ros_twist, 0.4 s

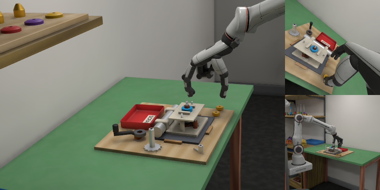R 565 -118 114, 0 0 -100, 98 18 0, 94, tips 22 8 176, 34 124 178, 9 124 178, -14 57 94, -30 56 84. Base. Camera -66 1254 659, 52 -78 -34, -84 -53 -6

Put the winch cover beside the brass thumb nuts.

twist: {linear: {x: 0.032, y: 0.196, z: 0.069}, angular: {x: 0.00, y: 0.00, z: 0.00}}
gripper: {position: 0.094}
thumb: {thumb_x: 0.000, thumb_y: 0.000, thumb_z: 0.000}
index: {index_x: 0.000, index_y: 0.000, index_z: 0.000}
middle: {middle_x: 0.000, middle_y: 0.000, middle_z: 0.000}
ring: {ring_x: 0.000, ring_y: 0.000, ring_z: 0.000}
little: {little_x: 0.000, little_y: 0.000, little_z: 0.000}
cmd_vel: {linear: {x: 0.000, y: 0.000}, angular: {z: 0.000}}
